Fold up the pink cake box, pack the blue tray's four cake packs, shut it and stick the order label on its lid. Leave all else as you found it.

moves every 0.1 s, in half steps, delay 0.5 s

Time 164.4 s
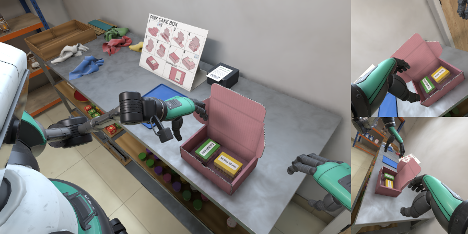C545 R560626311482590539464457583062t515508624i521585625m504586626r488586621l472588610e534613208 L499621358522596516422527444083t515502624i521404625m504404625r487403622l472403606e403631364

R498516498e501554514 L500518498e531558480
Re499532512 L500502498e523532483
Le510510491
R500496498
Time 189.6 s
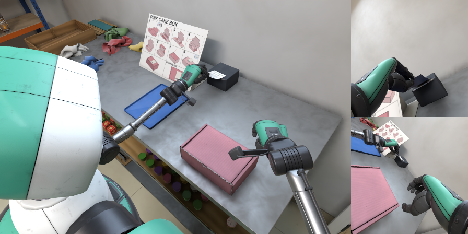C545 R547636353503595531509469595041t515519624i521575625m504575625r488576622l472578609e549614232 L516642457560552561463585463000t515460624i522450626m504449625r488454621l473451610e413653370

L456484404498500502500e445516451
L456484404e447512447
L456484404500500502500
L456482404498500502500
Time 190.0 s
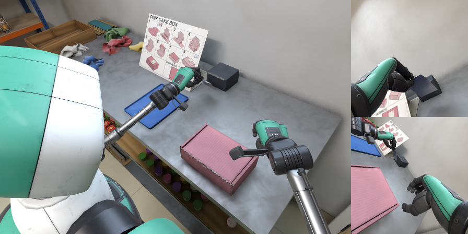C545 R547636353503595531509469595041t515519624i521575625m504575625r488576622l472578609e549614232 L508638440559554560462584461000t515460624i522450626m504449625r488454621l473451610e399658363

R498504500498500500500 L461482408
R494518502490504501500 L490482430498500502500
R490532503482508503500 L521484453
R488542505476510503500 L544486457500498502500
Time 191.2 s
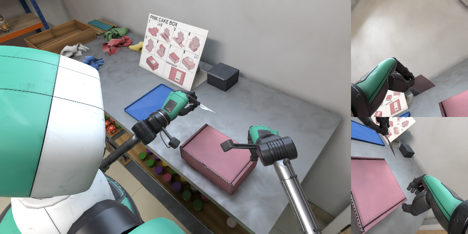C545 R544645353502599514515486598041t515519624i521575625m504575625r488576622l472578609e550618240 L506630387558555560462583460000t515460624i522450626m504449625r488454621l473451610e393664339

L534520432515500485500e520504493
L559522441513500487500e553510519
L565518448511500489500e564508526
L548512465510502493500
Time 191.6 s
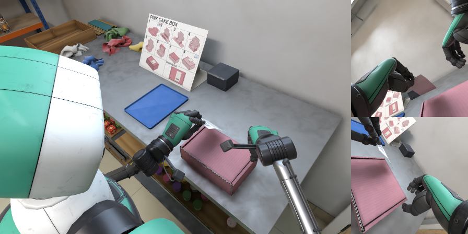C545 R544645353502599514515486598041t515519624i521575625m504575625r488576622l472578609e550618240 L505632366562545564469590468000t515460624i522450626m505449625r488454621l473451610e387664332

L527504480506502496500
L510502491
hold
hold
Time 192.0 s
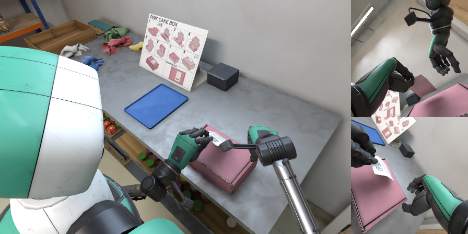C545 R544645353502599514515486598041t515519624i521575625m504575625r488576622l472578609e550618240 L516635355565533568477595476000t515460624i522450626m505449625r488454621l473451610e395665333

hold
hold
hold
L498500502
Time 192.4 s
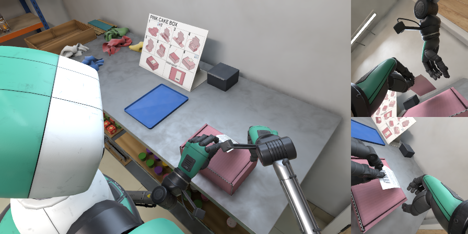C545 R544645353502599514515486598041t515519624i521575625m504575625r488576622l472578609e550618240 L518636353566531568478595478000t515460624i522450626m505449625r488454621l473451610e399665334

hold
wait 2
L504516504500498500500
L506532508
L504538508
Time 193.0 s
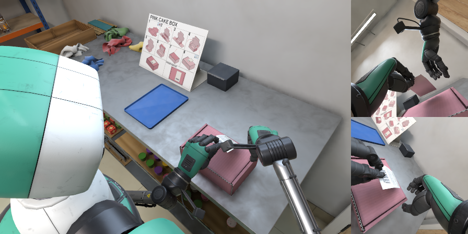C545 R544645353502599514515486598041t515519624i521575625m504575625r488576622l472578609e550618240 L518636353566531568478595478000t515460624i522450626m505449625r488454621l473451610e399665334

R496500504498502500500t500503500i500497500m500498500r500497500l500497500 L500532502
R473502518492514502500t500505500i500495500m500496500r500495500l500495500 L494532494
R446506535488526505500t500505500i500495500m500496500r500495500l500495500 L489532491
R433506546484532505500t500505500i500495500m500496500r500495500l500495500 L489532491
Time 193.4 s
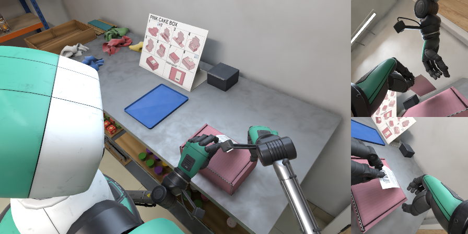C545 R544645353502599514515486598041t515519624i521575625m504575625r488576622l472578609e550618240 L518638354566531569478595478000t515460624i522450626m505449625r488454621l473451610e399665335

R433510546484532505500t500501500i500499500m500499500r500496500 L492530492
R446530533486526503500t500504499i500498500m500499500 L496524494500498500500
R459550520490518503500t500501500i500498500m500498500 L498518496
R480548509t500503499m500499500 L500510498
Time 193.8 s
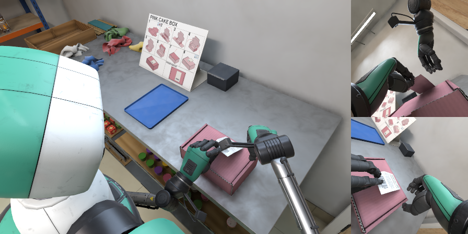C545 R539646356501600509524491597033t515523624i521571625m504572625r488572622l472573609e550621247 L518646353566531569478595478000t515460624i522450626m505449625r488454621l473451610e397665336

R492534502t500509498i500495499m500498500 Lt502489496i498508497m500504498
R500524500t500501500i500499500m499500500 Lt501496499i499503499m500501499
R500524498t500505499i500497499m500499499 Lt500500499i500499500m500499500r500501499
R500528498t500495502i500503501m500499501 Lt500500499i501498501m500498501r500500499l500498500
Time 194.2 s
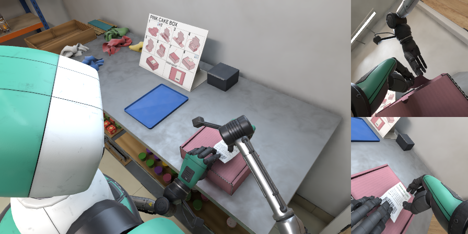C545 R528652363500600500542500591027t515527624i521568625m504570625r488568622l472570609e547627263 L517651352565531569479595478000t515460624i522450626m505449625r488454621l473451610e397665336

R500532498t500495502i500504501m500499501 Lt500500499i501497501m500497500r500499499l500497500
R500532498t500494501 Lt500499499i501494501m500497500r500498500l500496500
R500532498496500500500t500494501i501506501 Lt500502500i500491501m500494500r500493500l500493500
Ri501507502m500501502 Lt500504500i499494499m500493501r501492500l499491500
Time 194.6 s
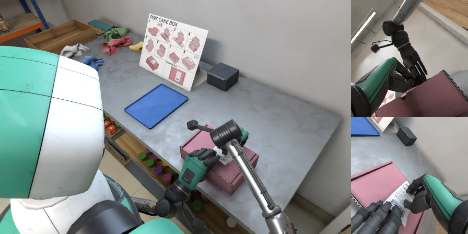C545 R527656363499600500543500590021t515530623i521564625m504568625r488568622l472570609e546629263 L517652352565531569478595478000t515462624i521451625m505449624r487452622l473451610e397665336

Rt500494502i501508502m500502502 Lt500505500r500492500l500493500
Ri500509502 Li500493499r500492501l500494500
Rm500503502 Lt499503499m499499500l500495500
R500532496t501493501i500510502m500503502 L500500500
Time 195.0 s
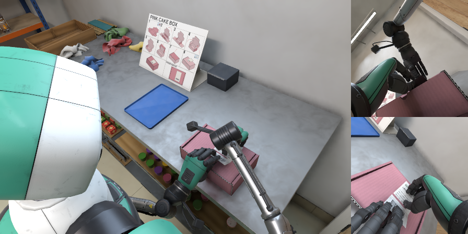C545 R527656364500600501543499590021t515528624i521563624m504566624r488568622l472570609e546629263 L516652352565531569479595478005t515467624i522449626m505445625r487450621l473447610e397665336

Rm500504502 L498502498
Rt501492501i500510502 L496502494
Rt501492502i500511503m500505503 L494504492t499502500
L491504490
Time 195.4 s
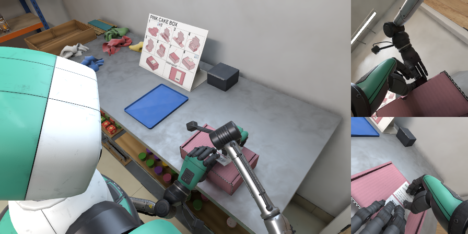C545 R527656364500600501543499590022t515528624i521564624m504566624r488568622l472570609e546629263 L516651352565531569479595478015t515470624i521441625m505440625r488440621l473439610e397665336

Rt501491502i500512503 L489504489
Rm500506503 L489502487
Ri501514502m500507502 L489504485
L491504490
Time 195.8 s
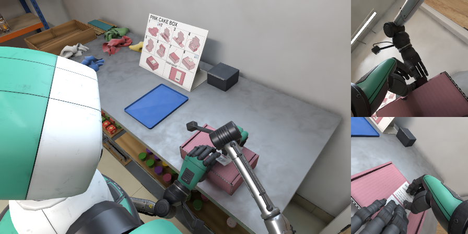C545 R527656364500600501543499590022t515528624i521565624m504565624r488568622l472570609e546629263 L516651352565531569479595478017t515471624i521439626m504439625r488439621l473436610e396665336

Rt501491501i501514502m500507502 Lt500499501
Rt500492501
Ri500513502
Ri500514502 Lt500498500
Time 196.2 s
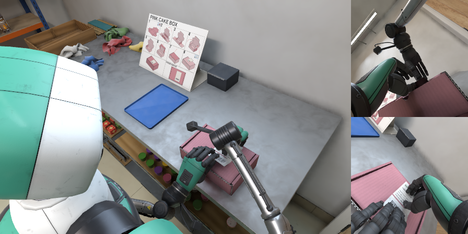C545 R527656364500600502543498590023t515527625i521564625m504566625r488568622l472570609e546629263 L514651349565531569479595478016t515470624i521439626m504439625r488438621l473436610e394665335

Rm500506503 Lt500497500
hold
L506502506
L506502508
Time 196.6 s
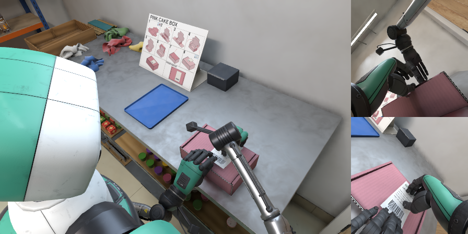C545 R527656364500600502543498590026t516526625i521566625m504567625r488568622l472570609e546629263 L513651348565531569479595478016t515470625i521439626m504439625r488438621l473436610e394665335

Ri501515502
hold
Rt499494501
Rt499494500 Ll500501500
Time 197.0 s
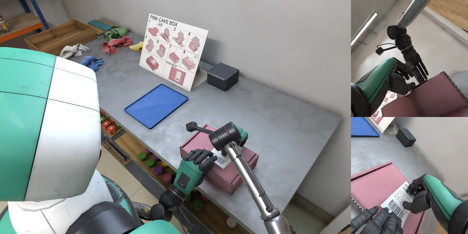C545 R526656364500600502543498590026t515526625i521566625m504567625r488568622l472570609e546629263 L514651349565530569479595478014t515468625i521439626m504439625r488438621l473436610e394665335

R502518498t499488500i500521500m500513502r500506500l500506500 L483498489496502502500t500505500i500495500m500494500r500495500l500495500
R502496498t499485500i500525500m500517502r500508500l500508500 L450490465490504509500t500511500i500489500m500489500r500490500l500491500
R490486501t500493499i500523499m500516501e505490512 L420482463487508513500t500513500i500487500m500487500r500490500l500490500
R468488502t500502499i500507499m500512500 L401478478487510513500r500491500l500491500
R464500500t500505500i500489500m500497499 L419482493492510508500
R478516497t500504500i500485500m500492499 L458490498r500497500
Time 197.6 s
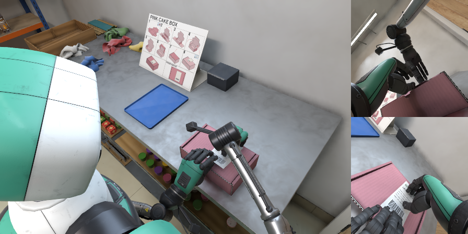C545 R526656363500600501543499590034t515521625i521570626m504569625r488569622l472571609e546629263 L513651348565531569478595477015t515469625i521438626m504438625r488437621l473436610e393665335

R496526498i500488500m500491499
R502526500i500494500
R502514498t500503500i500499500m500499500
R500494496t501513498i500495500m500498500
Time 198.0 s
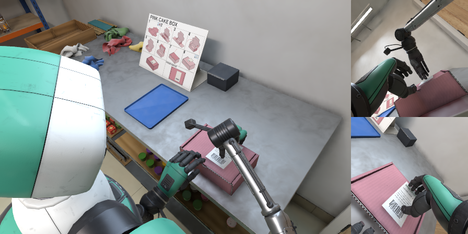C545 R522654363500600500543500590055t515516624i521588625m504584626r488576622l472578609e546629266 L495648343567542562469591472040t515481625i521425626m504426625r488426622l473424610e375660335

R507486478t502521496i499490499m500495500
R519486451i499490498m500494499
R519500445t499489502i500504501m500501501 L500500498
R508516465m500503501
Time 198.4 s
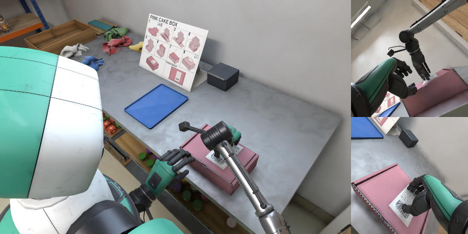C545 R521656364500600501543499590043t515518624i521576625m504576625r488576622l472578609e545630265 L494648343567542561469591472041t515481625i521425626m504425625r488425622l473423610e373659336

R502524492i501507501
R500526502
R500512500
R498494498m500503501
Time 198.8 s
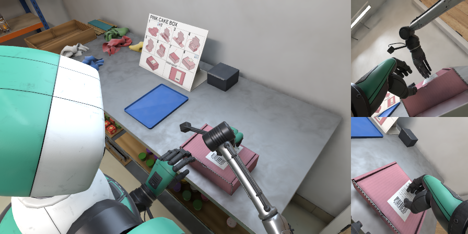C545 R524654357500600500543500590017t517537621i520567624m504571624r488576622l472578609e547628258 L494648343567542561469591472041t515481625i521425626m504425625r488425622l473423610e373659336

R479484513i500503501m500503501e500496530
R448486537e492506563
R444500537i499500500
R467518518i500499500m500499500
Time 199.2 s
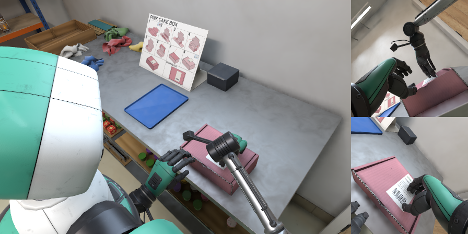C545 R524656355500600501543499590039t515519625i521572625m504572624r488576622l472578609e546629255 L494648343567542562469591472041t515481625i521425626m504425625r488425622l473423610e373659336

R492524502
R500524498
R500526496
hold
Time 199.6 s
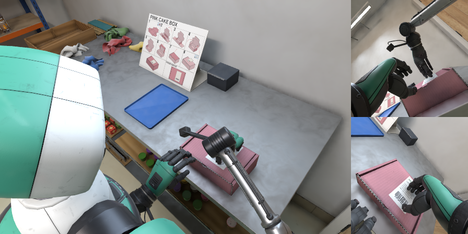C545 R516655360499600499543501590043t515518625i521576626m504576626r488576622l472578609e545630265 L494648343567542562469591472041t515481625i521425626m504425625r488425622l473423610e373659336

R500508496
R500484496i501501501m500501501
R513462483500492500500t500494500i501507500m499507501r500506500l500505500
R536444464510482497500t500492500i500508500m500509500r500508500l501505500
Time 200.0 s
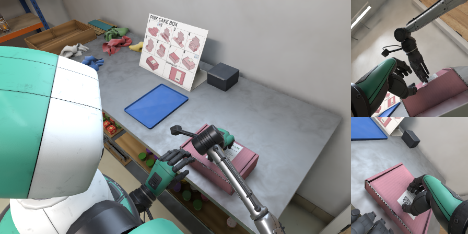C545 R516656361500600502543498590041t515518625i521575625m504575625r488576622l472578609e544631265 L494648343567542562469591472041t515481625i521425626m504425625r488425622l473423610e373659336

R553444445516474495500m500506500l501504500
R557446441520470495500i499502500l500504500
R557448441520468495500e513434373
R557452441518468497500
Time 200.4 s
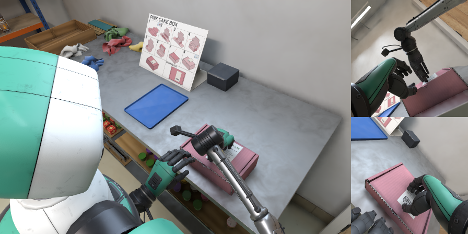C545 R516653360500600501541499591045t515517625i522577626m504577626r488577622l472579609e545630264 L494648343567542561469591472041t515481625i521425626m504425625r488425622l473423610e373659336

R555456439516468497500
R552460437516468499500
R551464439516468499500
R549468443516472501500
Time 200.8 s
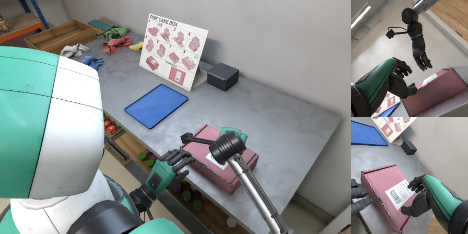C545 R526643350502599512525488596057t515511625i521583626m504583626r488583622l473585609e549620241 L494648343567542561469591472041t515481625i521425626m504425625r488425622l473423610e373659336

R540474458512480501500
R527484474508488502500
R513494489
R506500496500498500500
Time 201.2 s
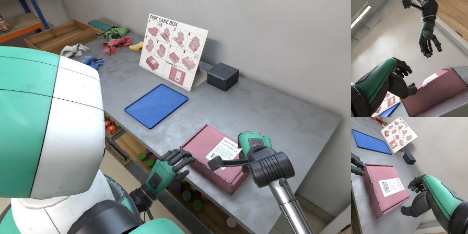C545 R537634336500597525499475597058t515511625i521583626m504583626r488584622l472586609e545602217 L494648343567542561469591472041t515481625i521425626m504425625r488425622l473423610e373659336

R500500498
hold
hold
hold
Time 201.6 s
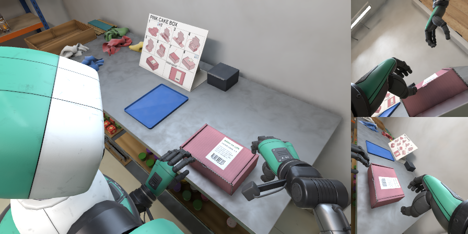C545 R543630330497595531490469594058t515511625i521583626m504583626r488584622l472586609e540591209 L494648343567542561469591472041t515481625i521425626m504425625r488425622l473423610e373659336

hold
R500500502 L496500498
L496500496
hold
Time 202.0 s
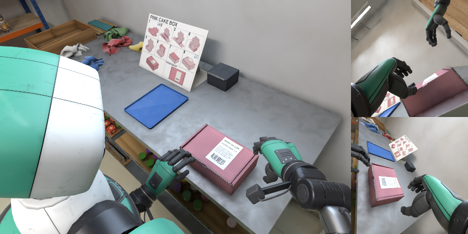C545 R543630330497595531489469595058t515511625i521583626m504583626r488584622l472586609e540591209 L494648343567542561469591472041t515481625i521425626m504425625r488425622l473423610e373659336

hold
hold
hold
hold
hold
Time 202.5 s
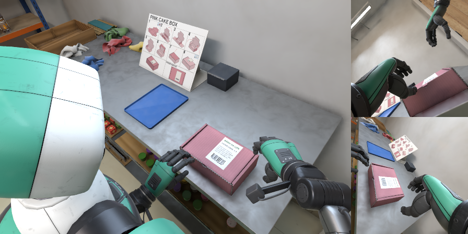C545 R543630330497595531489469595058t515511625i521583626m504583626r488584622l472586609e541591209 L494648342567542561469591472041t515481625i521425626m504425625r488425622l473423610e373659336

hold
hold
hold
hold
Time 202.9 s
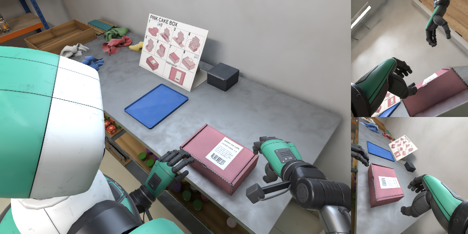C545 R543630330497595531489469595058t515511625i521583626m504583626r488584622l472586609e541591209 L494648342567542561469591472041t515481625i521425626m504425625r488425622l473423610e373659335

hold
hold
hold
hold
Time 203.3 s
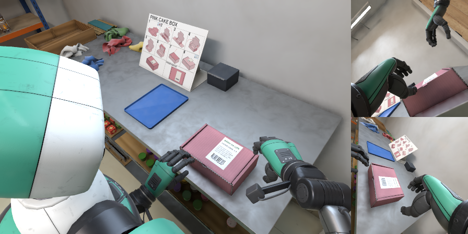C545 R543630330497595531489469595058t515511625i521583626m504583626r488584622l472586609e541591209 L494648342567542561469591472041t515481625i521425626m504425625r488425622l473423610e373659335

done
